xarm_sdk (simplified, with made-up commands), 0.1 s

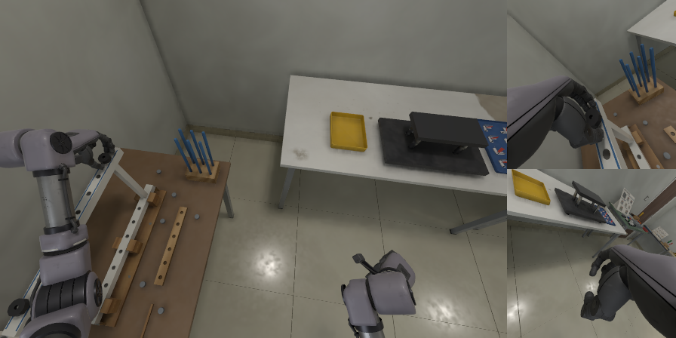R 261 -379 205, 0 0 -100, 42 -91 0, 17, tips 15 24 109, 23 69 110, 5 44 74, -11 40 66, -27 37 60. L 637 394 362, 1 -1 -100, -98 20 -1, 42, tips 15 -19 124, 23 -76 125, 5 -75 125, -11 -41 63, -27 -38 57. Base. Head -6 60. Camera 226 -7 923, 50 -6 -87, -11 -99 0
right.set_servo_cartesian([261.5, -379.1, 204.8, 179.9, -0.1, 24.9])
right.set_gripper_position(151)
right.move_thumb(15.2, 24.1, 108.5)
right.move_index(22.9, 68.6, 109.7)
right.move_middle(5.0, 43.6, 73.9)
right.move_ring(-11.3, 40.0, 66.1)
right.move_little(-27.0, 37.4, 59.7)
left.set_servo_cartesian([636.9, 394.3, 362.2, -179.5, -0.4, -101.8])
left.set_gripper_position(370)
left.move_thumb(14.7, -18.6, 123.8)
left.move_index(23.1, -75.7, 125.2)
left.move_middle(5.0, -75.0, 125.0)
left.move_ring(-11.4, -40.6, 62.5)
left.move_little(-27.1, -37.8, 57.3)
base.move(0.0, 0.0, 0.0)
head.move(-6.4, 59.9)

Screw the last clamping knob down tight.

right.set_servo_cartesian([261.6, -379.2, 204.8, 179.9, -0.1, 24.9])
right.set_gripper_position(153)
right.move_thumb(15.1, 24.2, 108.5)
right.move_index(23.0, 67.9, 109.6)
right.move_middle(5.0, 44.0, 74.2)
right.move_ring(-11.3, 39.9, 66.2)
left.set_servo_cartesian([638.7, 394.6, 362.3, -179.8, -0.3, -74.2])
left.set_gripper_position(367)
left.move_thumb(14.3, -18.5, 124.0)
left.move_index(22.9, -75.2, 125.2)
left.move_middle(5.0, -74.7, 125.0)
left.move_ring(-11.5, -39.8, 65.5)
left.move_little(-27.3, -37.6, 58.6)
